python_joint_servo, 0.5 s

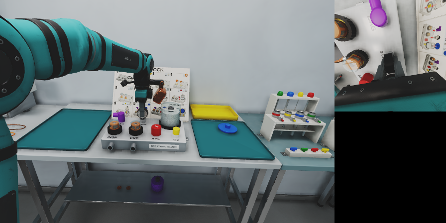R joints 32 9 94 0 77 75, 639 -360 98, 0 0 -100, 95 -30 0, 19. Camera -76 -241 436, 86 -29 -41, -30 -95 4
arm.servo_j([0.557, 0.149, 1.644, 0.003, 1.345, 1.317])
arm.gripper.move(0.019)

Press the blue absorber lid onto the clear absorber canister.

arm.servo_j([0.559, 0.148, 1.631, 0.004, 1.360, 1.315])
arm.gripper.move(0.042)
